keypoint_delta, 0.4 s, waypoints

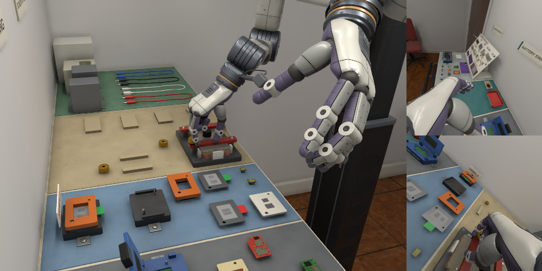R 18 421 800, 0 100 0, -92 0 -40, 21, tips 15 21 125, 15 69 125, 7 44 74, -10 40 66, -22 39 60. L 97 174 381, -70 70 -14, -33 -13 94, 96, tips 15 12 123, 21 -106 124, 4 -106 125, -13 -107 122, -28 -104 102. Base. Camera 480, 1 46 89, 100 -3 0

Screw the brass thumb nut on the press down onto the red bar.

R489477494505500500497500496t500499500i499503500m500500500r500500499l500499499 L500500501500500499501499499 B500500500
